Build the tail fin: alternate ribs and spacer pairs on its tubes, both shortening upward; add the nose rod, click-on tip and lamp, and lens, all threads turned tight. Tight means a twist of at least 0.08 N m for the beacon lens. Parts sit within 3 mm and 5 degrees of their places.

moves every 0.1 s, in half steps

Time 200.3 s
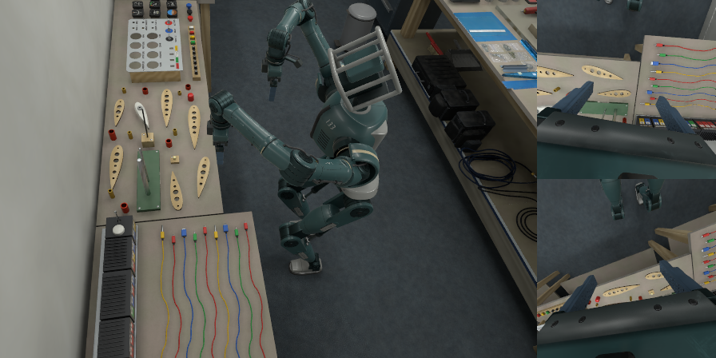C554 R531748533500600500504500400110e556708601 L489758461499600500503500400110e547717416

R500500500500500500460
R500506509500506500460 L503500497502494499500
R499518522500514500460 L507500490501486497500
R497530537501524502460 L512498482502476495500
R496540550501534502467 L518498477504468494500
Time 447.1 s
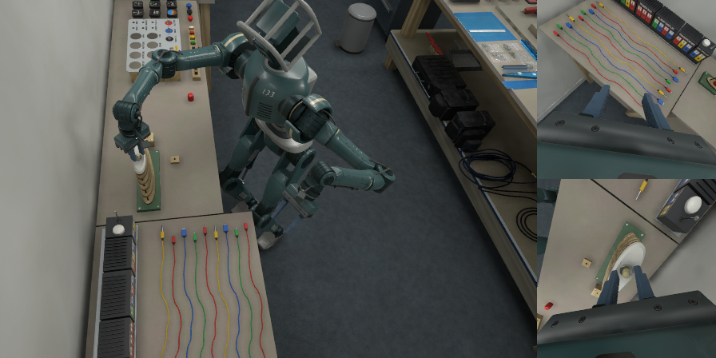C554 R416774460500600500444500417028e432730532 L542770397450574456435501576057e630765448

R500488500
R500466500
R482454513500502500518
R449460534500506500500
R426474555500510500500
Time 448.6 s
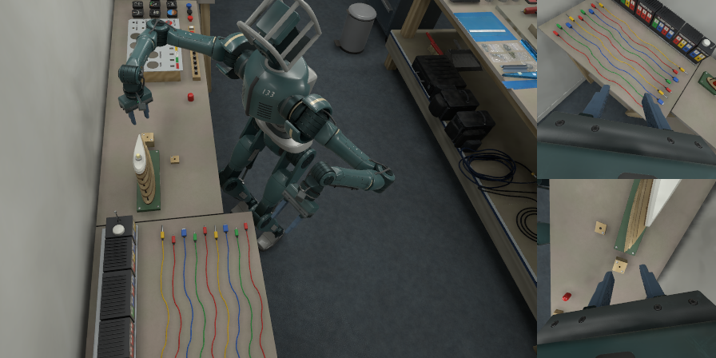C554 R409782512499600500428499431046e417735585 L542770397450574456435501576057e630765448

R534546595501510497500
R533548597501510497500
R533546597500510500500
R534546596502508499500
R533546593502508499500
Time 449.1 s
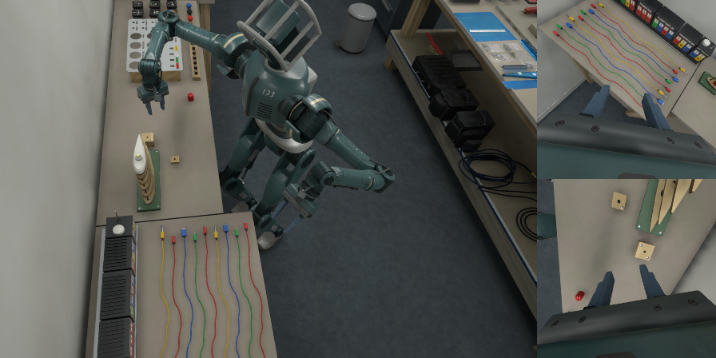C554 R418794538500600500422500437046e424742612 L542770397450574456435501576057e630765448

R534548595502510499500
R532546595500510500500
R533546597500510500500
R533548597500508500500
R534548595500508500500
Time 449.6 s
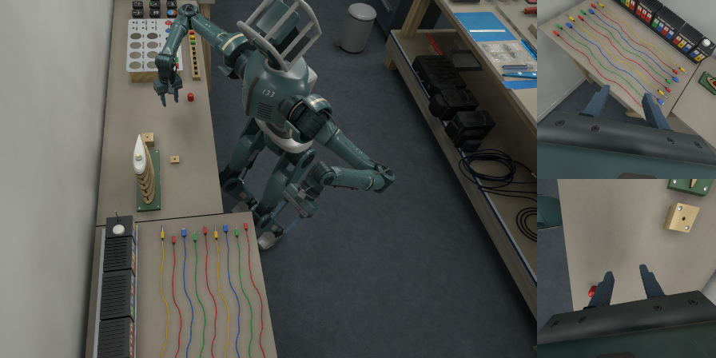C554 R427807563499600500417499444046e442746636 L542770397450574456435501576057e630765448

R534546596502510499500e602506570 Le500498500
R533546597502510499500
R533548597500510500500
R534548596500510500500
R534546596500510500500e610488530
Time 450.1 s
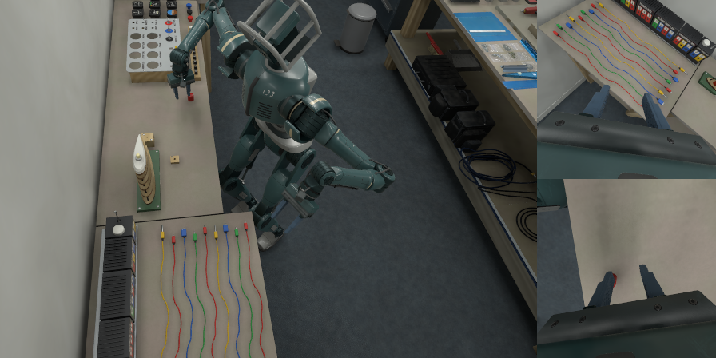C554 R436820589500600500412500452046e471745652 L542770397450574456435501576057e630765448

R529538584502508499500
R522530564502506499500
R514520542
R506508519500502500500
R500502504
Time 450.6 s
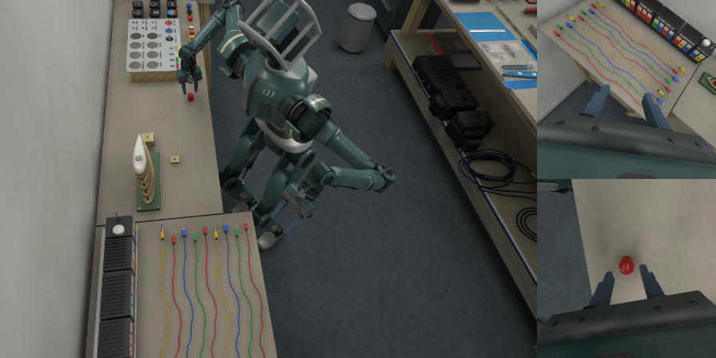C554 R441826603500600500410500456046e487742654 L542770397450574456435501576057e630765449

hold
hold
hold
R500518500
R500536500e481510497
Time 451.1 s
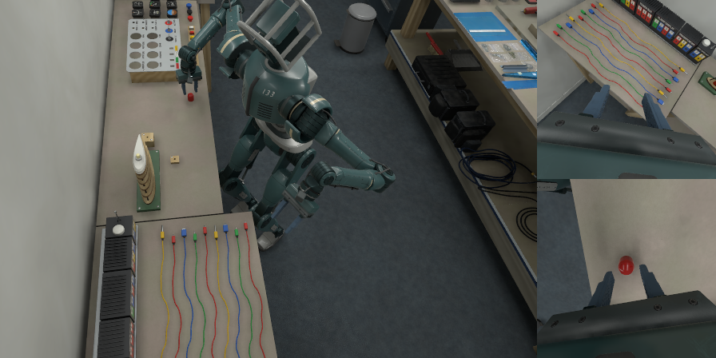C554 R441828603500600500410500456046e486742654 L542770397450574456435501576057e630765449

R500540500e482512499
R500532500e487510499
R500524500
R501520497
R500510500
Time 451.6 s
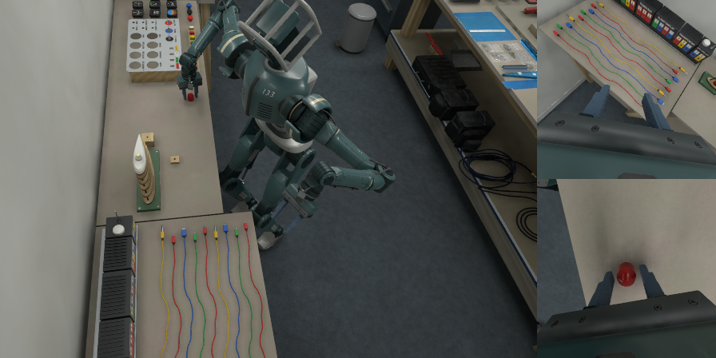C554 R441836603500600500410500456046e481744654 L542770397450574456435501576057e630765448

hold
hold
R500500500500500500482
hold
hold
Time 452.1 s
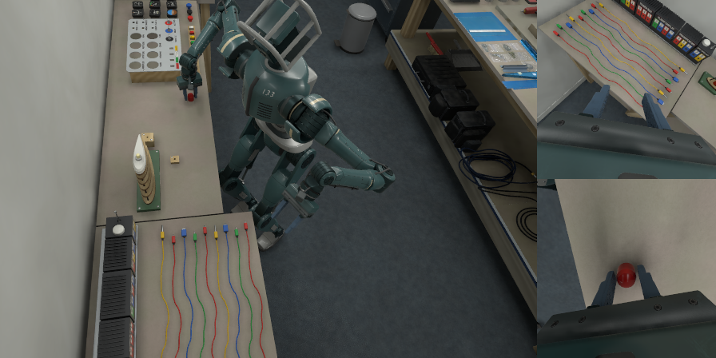C554 R441836603500600500410500456034e481744654 L542770397450574456435501576057e630765448

hold
hold
hold
R498478495500500500496
R493454485
R478438461e483504497
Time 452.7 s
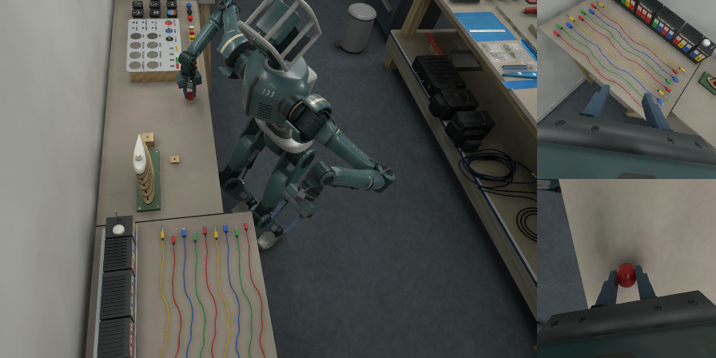C554 R440832602500600500410500456030e482743654 L542770397450574456435501576057e630765448

R463432438e448518492
R456428426
R456428421
R461432419500496500500
R465432413500492500500
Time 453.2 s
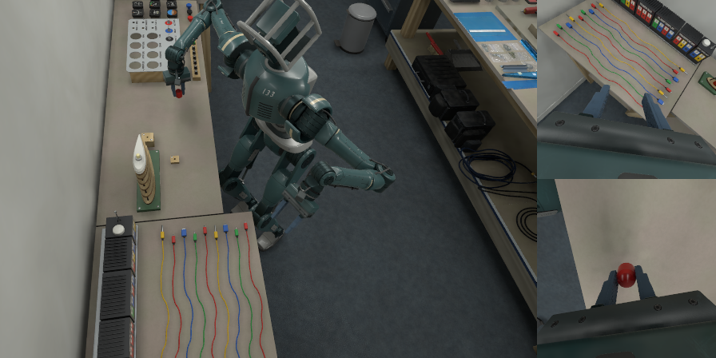C554 R430813583500600501411500455030e463747649 L542770397450574456435501576057e630765449

R470438408500486500500
R477444405500482500500
R486448401500476500500
R491452397497472499500
R493456396497468499500
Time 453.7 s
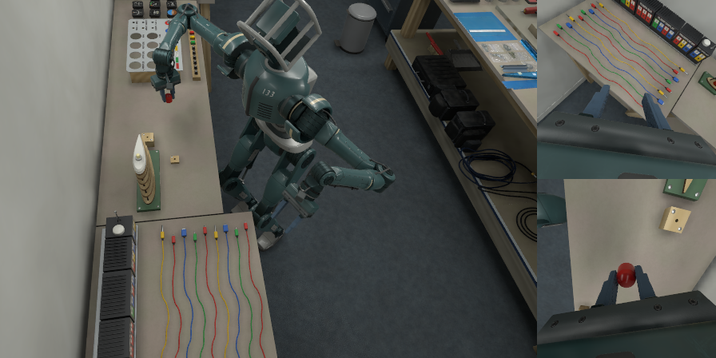C554 R424798557500600501421500439030e437745630 L542770397450574456435501576057e630765449

R495456395500466500500
R496456394500466500500e435472400
R496456394500468500500
R494454393498468501500
R496456394498466501500
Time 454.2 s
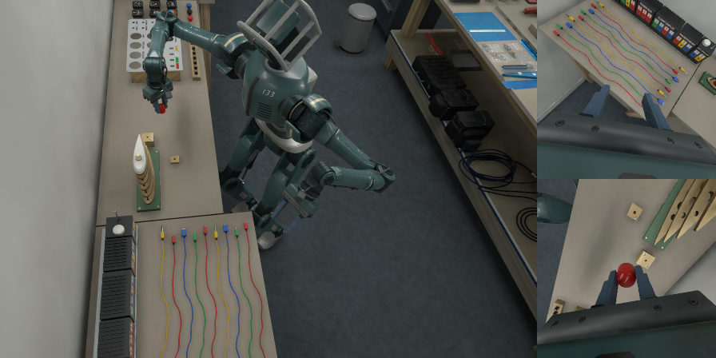C554 R423786529500600501442501418030e420739603 L542770397450574456435501576057e630765448

R496456394498466501500
R496456394500468500500
R495456395500468500500
R495456395498468501500e503470394
R495456397498466501500e511466398
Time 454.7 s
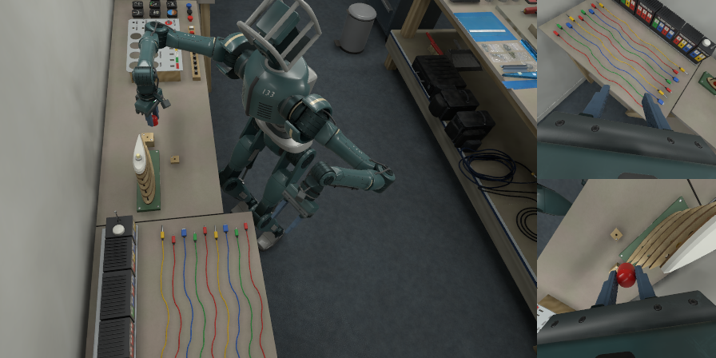C554 R422774501500600501470501405030e417732574 L542770397450574456435501576057e630765448

R495456395498466501500e519472395
R492462394498466501500
R489470393498466501500
R484486395499464503500
R481502399499462503500
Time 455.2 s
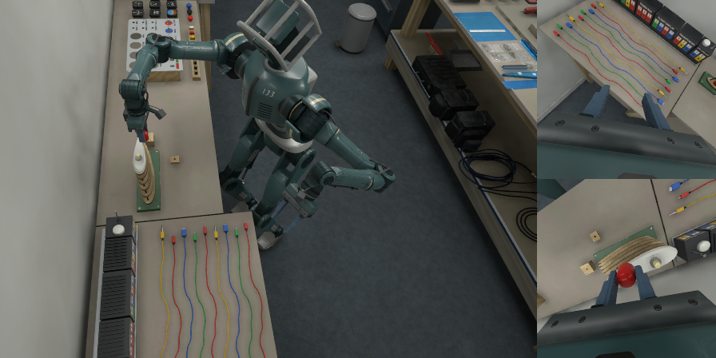C554 R419765473501600501502501400030e425726545 L542770397450574456435501576057e630765448

R481514423499470503500
R482518449498478501500
R487512475
R494506492500496500500
hold
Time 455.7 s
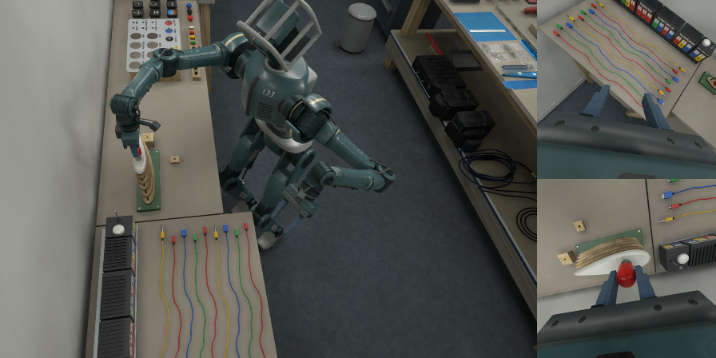C554 R416768460500600500519500402030e433728531 L542770397450574456435501576057e630765448

hold
hold
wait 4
R501514502
R501526502
R498528501
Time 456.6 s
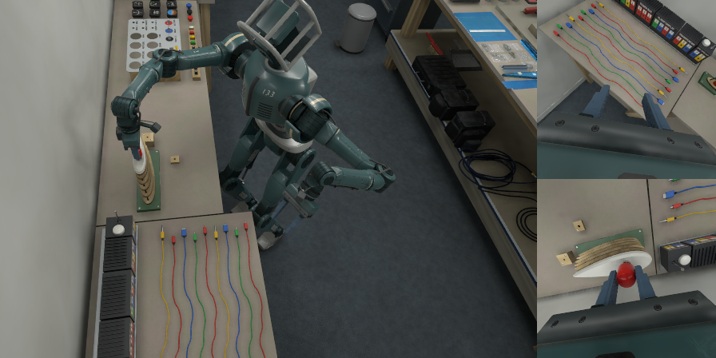C554 R416771461500600501519501402030e432729532 L542770397450574456435501576057e630765449

R500522500
R500516500
R500512500
R500514500
hold
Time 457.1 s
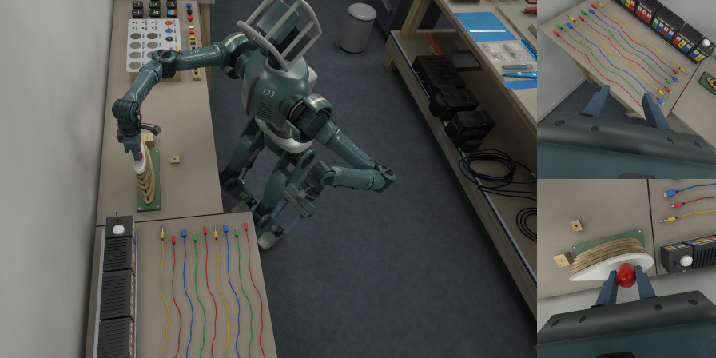C554 R416773461500600500519500402030e432731532 L542770397450574456435501576057e630765449

hold
R500508500
R500504500
R500500500
R500496500
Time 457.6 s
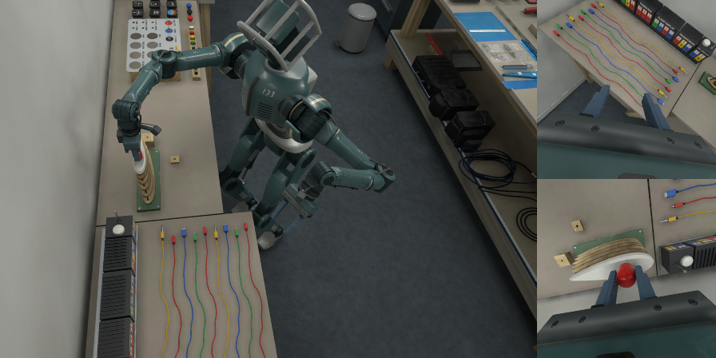C554 R416773461500600501519500402030e432731532 L542770397450574456435501576057e630765449

hold
R502500499
R500504500
R500506500
R500506500
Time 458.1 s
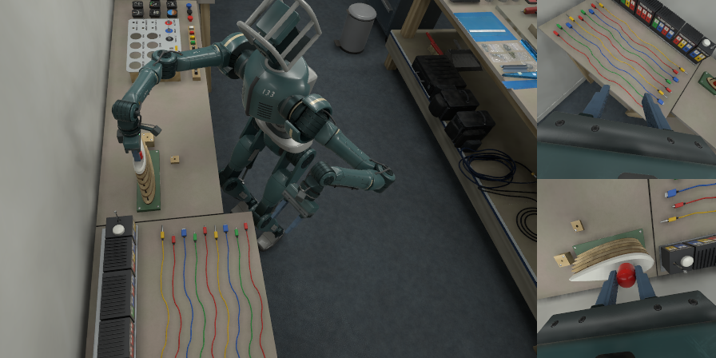C554 R416773461500600501520500402030e432731532 L542770397450574456435501576057e630765448

R500506500
R500506500
hold
hold
R500506500500544500500
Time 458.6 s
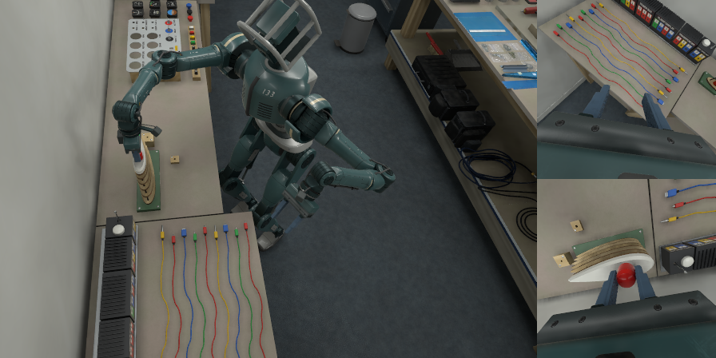C554 R416774460500600500516500401030e432731532 L542770397450574456435501576057e630765449

R498506501500588500500
R498504501500606500500
R498504501500606500500
R500504500500608500500
R500504500502608499500
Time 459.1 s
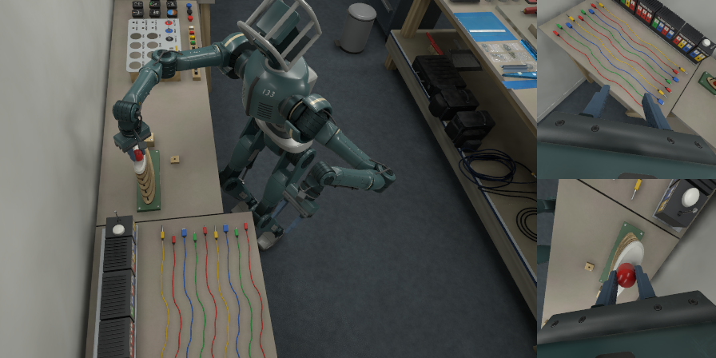C554 R416774460500600500429500429030e431731533 L542770397450574456435501576057e630765449

R498504501502608499500
R498504501500608500500
R498504501501608502500
R498504501502608499500
R498504501502608499500
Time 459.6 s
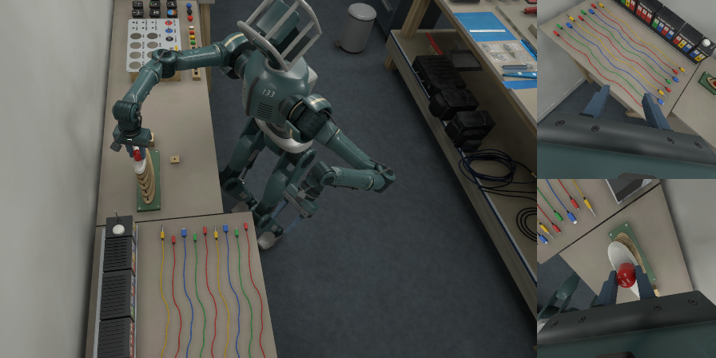C554 R416774460500600500402500519030e432730533 L542770397450574456435501576057e630765449

R498504501500610500500
R498504501501608502500
R498504501502610499500
R498504501500608500500
R498504501500608500500e501490502
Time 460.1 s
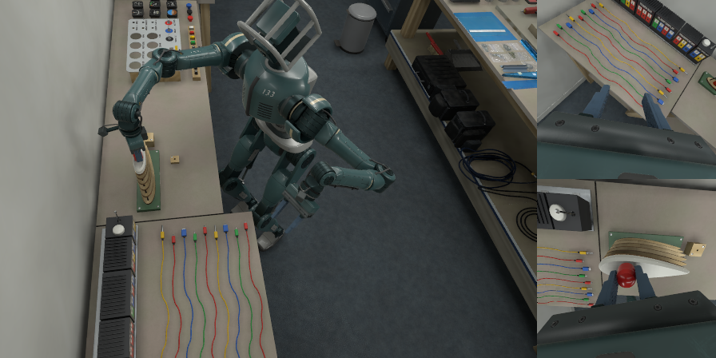C554 R416774460500600500462500592030e432730533 L542770397450574456435501576057e630765449

R498504501500608500500
R498504501500606500500
R498504501500606500500
R498502501500608500500
R498502501500608500500
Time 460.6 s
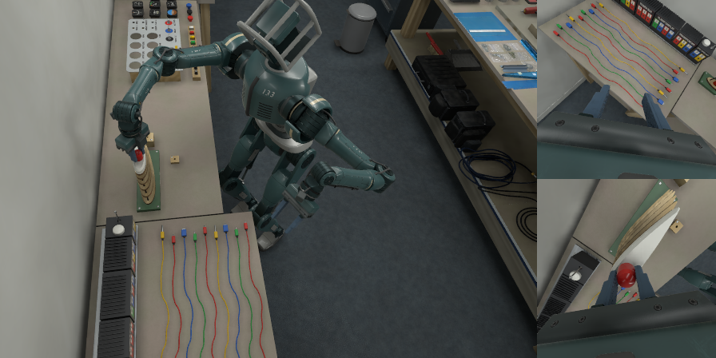C554 R416774460500600501555500583030e432728533 L542770397450574456435501576057e630765448

R498502501500610500500
R498502501500606500500
R498502501500602500500
R498502501500578500500
R498502501500548500500
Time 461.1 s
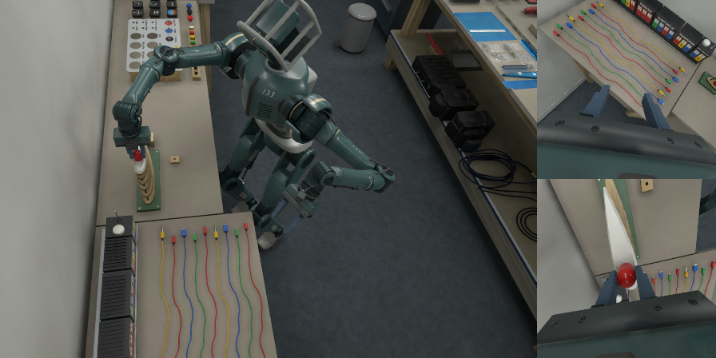C554 R416774460500600501599500515030e433727532 L542770397450574456435501576057e630765448

R498502501500522500500
hold
hold
R498502501500500500510
R498502501500500500509
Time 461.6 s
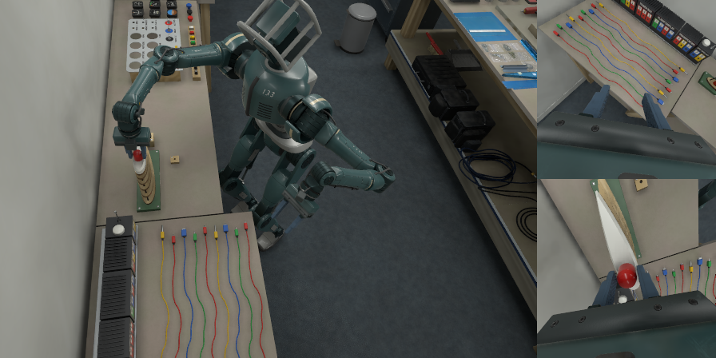C554 R416775461500600501600500508040e433727532 L542770397450574456435501576057e630765448

hold
hold
R502500499498492501500
R500500500498454501500
R500500500500414500500
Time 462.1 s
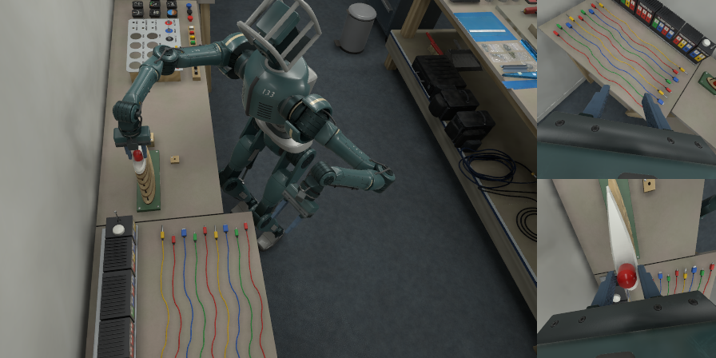C554 R416775461500600500595500530039e432727533 L542770397450574456435501576057e630765448

R500500500502396499500
R500500500500392500500
R500500500500390500500
R500500500500390500500
R500500500500390500500
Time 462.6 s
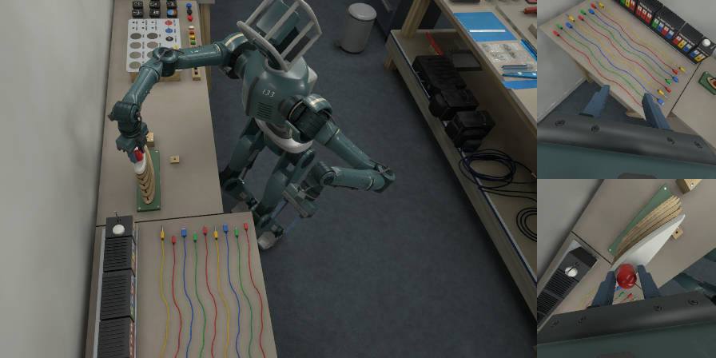C554 R416775460500600501528499596039e432728532 L542770397450574456435501576057e630765448

R500500500500390500500
R500500500500390500500
R500500500500392500500
R500500500500390500500
R500500500500392500500
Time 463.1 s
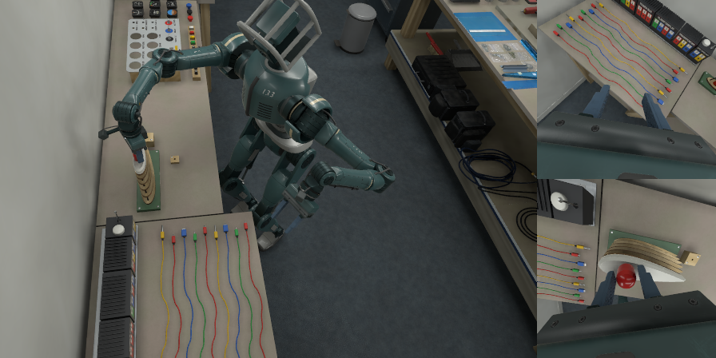C554 R416775460500600501433499575039e432729532 L542770397450574456435501576057e630765448

R500500500500392500500
R500500500500392500500
R500500500500392500500
R500500500500390500500
R500500500500392500500
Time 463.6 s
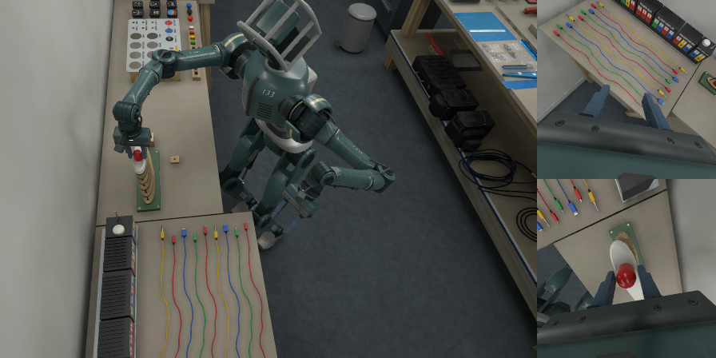C554 R416775461500600501401500485039e432730532 L542770397450574456435501576057e630765448

R500500500500390500500
R500500500500392500500
R500502500500390500500
R500502500500392500500
R500500500502392499500
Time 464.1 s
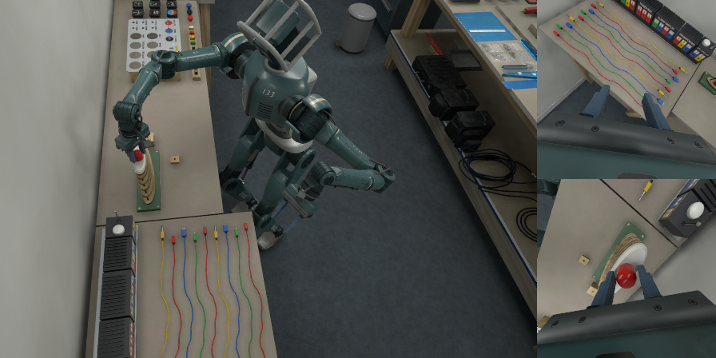C554 R416775461500600500459500409039e431731533 L542770397450574456435501576057e630765448

R500498500502392499500
R500500500500390500500
R500500500500390500500
R500500500500390500500
R500500500500392500500
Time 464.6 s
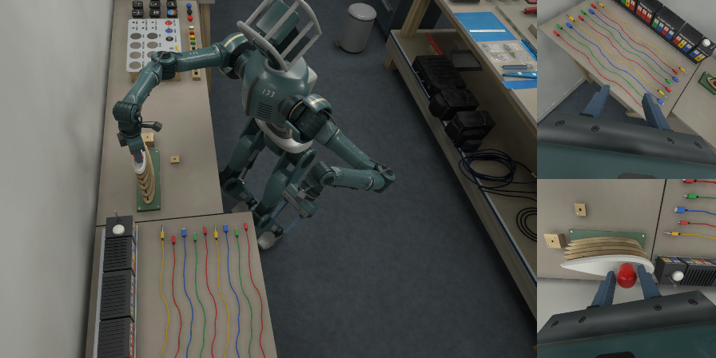C554 R416775460500600500555501417039e431732532 L542770397450574456435501576057e630765448

R500500500500396500500
R500500500500420500500
R500500500500444500500
R500500500500474500500
hold
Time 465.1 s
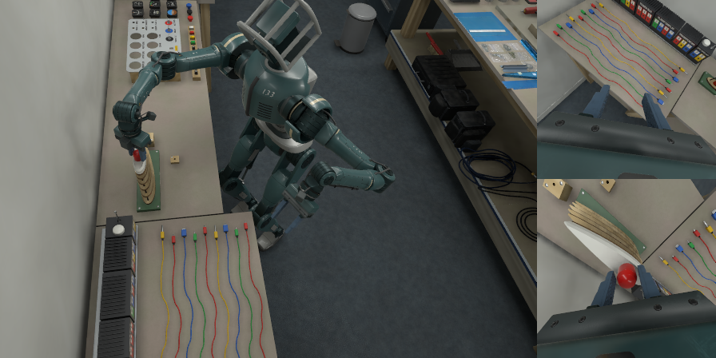C554 R416775461500600500590500457039e431732532 L542770397450574456435501576057e630765448

hold
R500500500502500499489
hold
R500500500500500500500
hold
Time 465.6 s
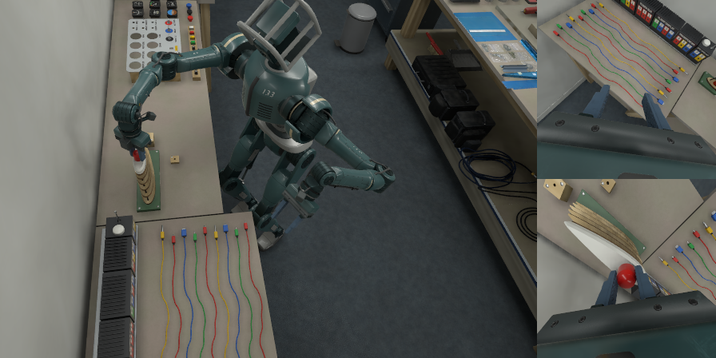C554 R416775460500600501590500457031e432732532 L542770397450574456435501576057e630765448

R500500500500508500496
R500500500500544500500
R500500500500584500500
R500500500500606500500
R498500501500608500500
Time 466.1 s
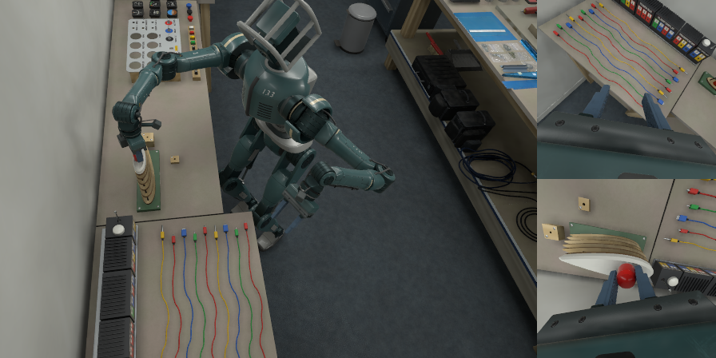C554 R416775460500600501548501412030e432732532 L542770397450574456435501576057e630765448

R498500501500608500500
R498500501501608502500
R498500501501610502500
R498500501498612501500e497490503
R498500501498612501500
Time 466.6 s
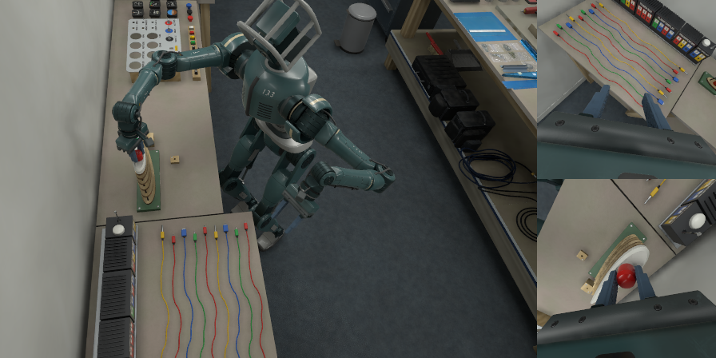C554 R416775460501600500452501412030e432731532 L542770397450574456435501576057e630765448

R498500501501610502500
R498500501501610502500
R498500501501610502500
R498500501500610500500
R498500501500608500500
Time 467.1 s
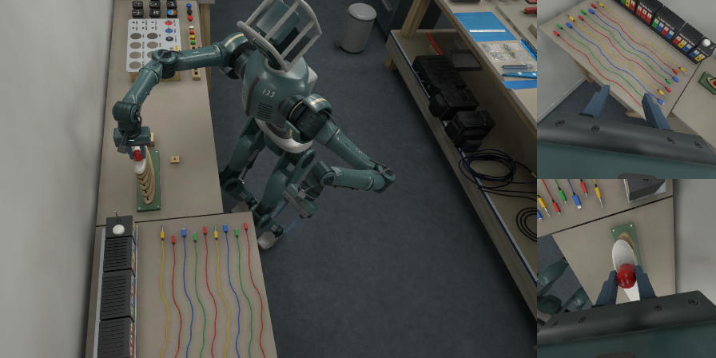C554 R416775460501600500400501493030e432730532 L542770397450574456435501576057e630765448

R498498501501610502500
R498498501501610502500
R498498501501612502500
R498498501501610502500
R498498501501610502500
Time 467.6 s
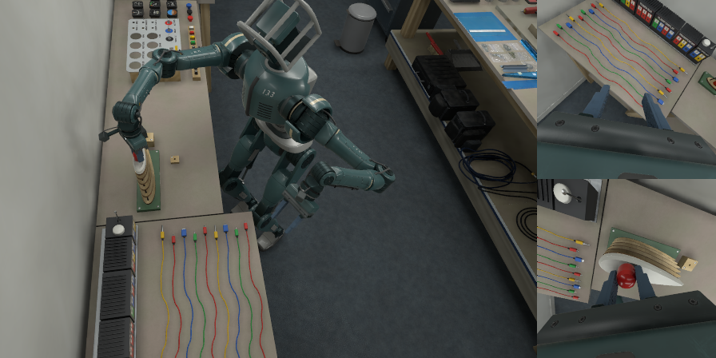C554 R416775460500600500441500581030e432730532 L542770397450574456435501576057e630765448

R498498501500608500500
R498498501500612500500
R498498501501610502500
R500498500501608502500
R500498500500610500500
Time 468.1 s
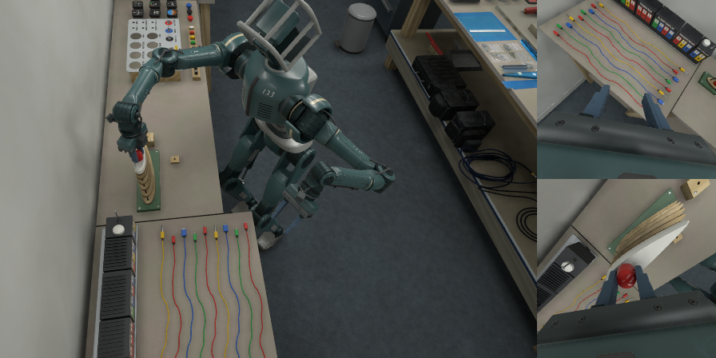C554 R416775460500600501537499593030e432729533 L542770397450574456435501576057e630765448

R498498501500608500500
R498498501500608500500
R498498501500610500500
R498498501501606502500e504486500
R498498501501580502500
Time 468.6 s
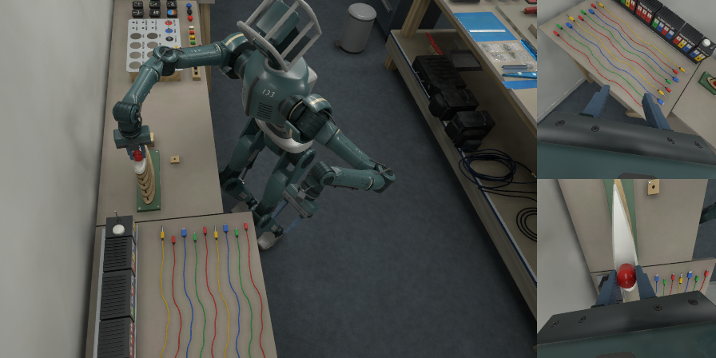C554 R416775460500600501598500522030e432727533 L542770397450574456435501576057e630765448

R498498501500550500500
R498498501500522500500
hold
hold
R498498501500500500510
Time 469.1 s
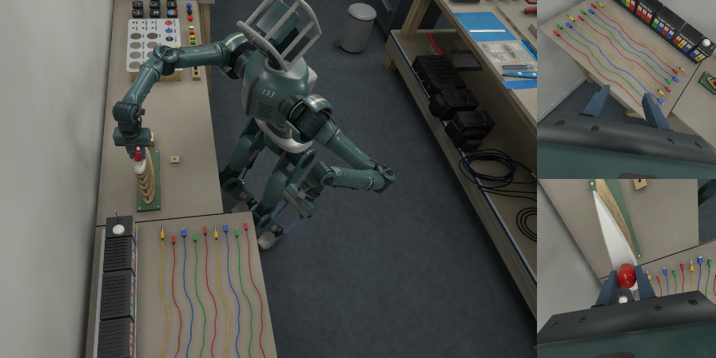C554 R416775460501600501600499507030e433727533 L542770397450574456435501576057e630765448

R498498501500500500509
R500498500
hold
R502500499500490500500
R502500499500454500500
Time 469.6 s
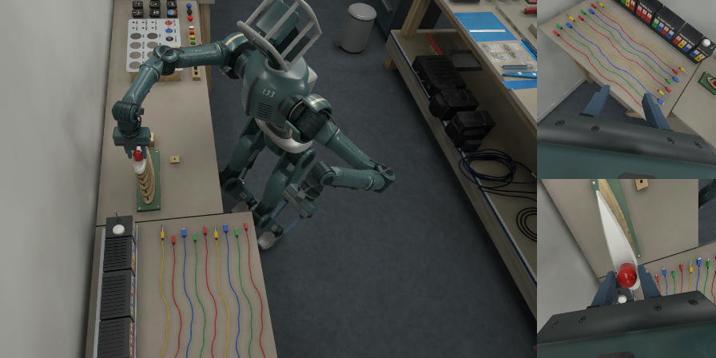C554 R416775461500600501599499513039e433726532 L542770397450574456435501576057e630765448

R500500500500416500500
R500502500500396500500
R500502500500392500500
R500500500500392500500
R500500500500392500500
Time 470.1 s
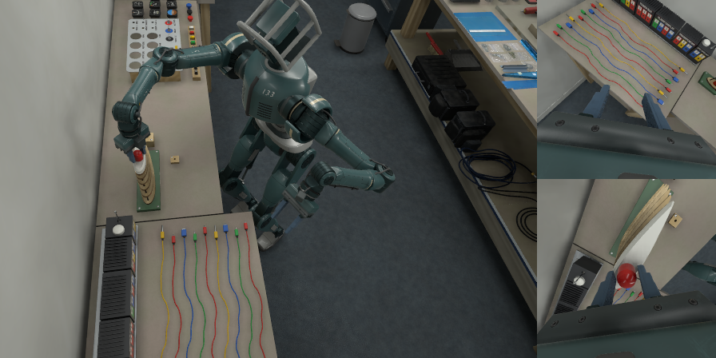C554 R416775460500600501547499588039e432728532 L542770397450574456435501576057e630765448

R500500500500390500500
R500500500500390500500
R500500500500390500500
R500500500500392500500
R500500500500392500500
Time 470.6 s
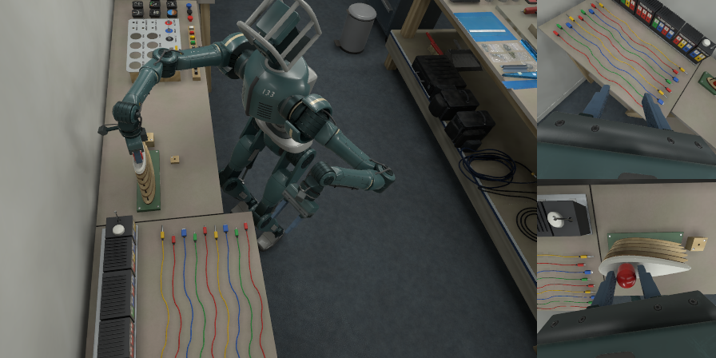C554 R416775460500600501451499587039e432729532 L542770397450574456435501576057e630765448

R500500500499390498500
R500500500499388498500
R500500500500390500500
R500500500500392500500
R500500500500392500500
